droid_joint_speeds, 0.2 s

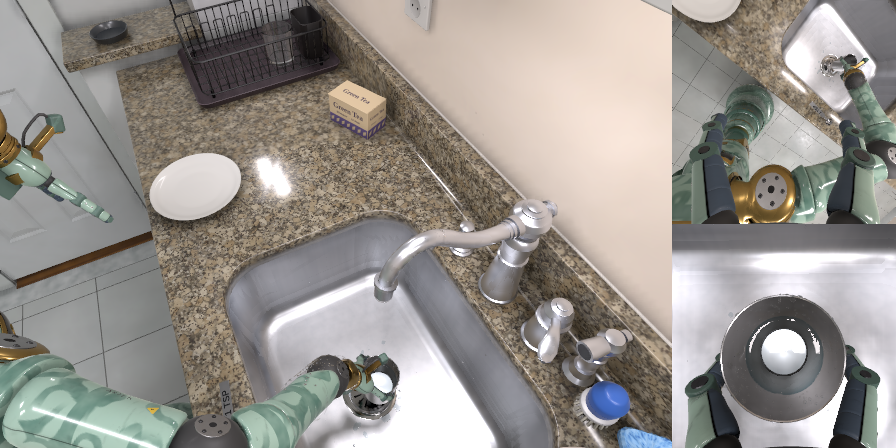R joints 32 91 -72 84 -137 23 -12, 307 -562 102, 43 -38 -82, -66 -75 1, 62, tips 0 -37 97, 0 35 97. L joints 148 -13 -82 71 -51 90 -7, 240 -196 538, 19 -17 -97, -16 -98 14, 83, tips 0 50 96, 0 -49 97. Torso joints 357. Camera 42 -625 913, 56 26 -78, 35 -93 -6

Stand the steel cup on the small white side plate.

[0.14, 0.57, 0.28, 0.67, 0.61, 0.31, -0.60, 0.44, 0.000, 0.000, 0.000, 0.000, 0.005, 0.000, 0.00, 0.00, 0.00, 0.00, 0.00, 0.00, 0.00, 0.00, 0.000, 0.000, 0.000, 0.000, 0.000, 0.000, 0.000]
